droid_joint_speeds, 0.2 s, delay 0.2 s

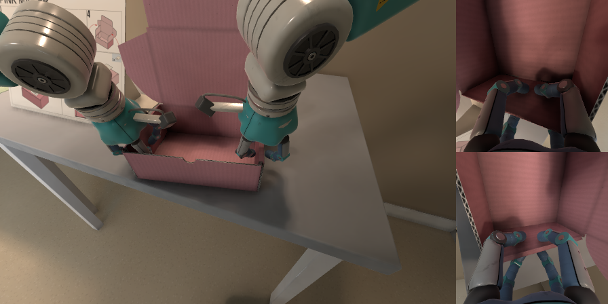R joints 89 23 -105 104 -121 67 -19, 419 -47 869, 37 -4 -93, 59 -76 28, 29, tips 0 -22 122, 21 0 123, 0 21 123, -21 0 122. L joints 53 48 -76 113 -140 74 -60, 440 189 840, 38 -2 -93, -72 -63 -28, 12, tips 0 14 117, 15 0 118, 0 -11 117, -11 0 116. Torso joints 498. Base. Head 2 44. Camera 158 3 1096, 72 3 -69, 4 -100 0

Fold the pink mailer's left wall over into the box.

[-0.25, 0.46, 0.51, -0.14, 0.18, -1.00, -0.47, 0.81, 0.000, 0.005, 0.000, 0.000, 0.000, 0.000, 0.000, -0.003, -0.001, -0.001, 0.000, -0.001, 0.00, 0.01, 0.00, 0.00, 0.00, -0.01, 0.00, 1.00, 0.000, 0.000, 0.000, 0.000, 0.000, 0.000, 0.000, 0.000, 0.000, 0.000, 0.000, 0.000, 0.000, 0.000, 0.000, 0.00, 0.00, 0.00]
